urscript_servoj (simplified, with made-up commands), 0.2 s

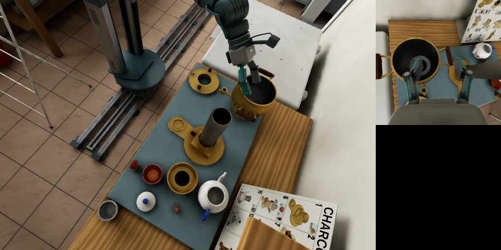R joints 28 97 114 118 6 -50 154, 809 -392 229, 68 -28 -67, -17 -96 23, 71. Torso joints 658. Camera 746 -832 718, -10 39 -91, 88 47 11
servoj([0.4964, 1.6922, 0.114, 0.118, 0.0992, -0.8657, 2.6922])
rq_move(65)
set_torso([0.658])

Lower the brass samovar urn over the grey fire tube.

servoj([0.5013, 1.6450, 0.121, 0.125, 0.1085, -0.8230, 2.6796])
rq_move(164)
